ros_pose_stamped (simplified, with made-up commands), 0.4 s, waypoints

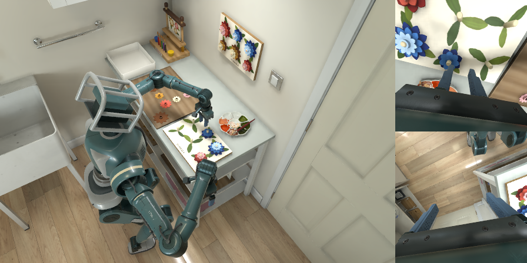R 331 -338 182, 0 1 -100, -1 100 1, 110. L 519 101 103, -1 0 -100, -24 97 0, 34. Base. Camera 56 -840 1335, 26 57 -78, 92 -39 2
right_pose: {position: {x: 0.3306, y: -0.3376, z: 0.1823}, orientation: {x: 0.005, y: -1.000, z: -0.004, w: 0.002}}
right_gripper: {position: 0.1100}
left_pose: {position: {x: 0.5186, y: 0.1008, z: 0.1027}, orientation: {x: 0.123, y: -0.992, z: 0.002, w: 0.004}}
left_gripper: {position: 0.0339}
base: {forward: 0.0000, left: 0.0000, turn_left: 0.000}

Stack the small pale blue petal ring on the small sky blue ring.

right_pose: {position: {x: 0.3305, y: -0.3375, z: 0.1824}, orientation: {x: 0.005, y: -1.000, z: -0.003, w: 0.002}}
left_pose: {position: {x: 0.4527, y: 0.2264, z: 0.0975}, orientation: {x: 0.132, y: -0.991, z: 0.001, w: 0.005}}
base: {forward: 0.0000, left: -0.0001, turn_left: 0.000}
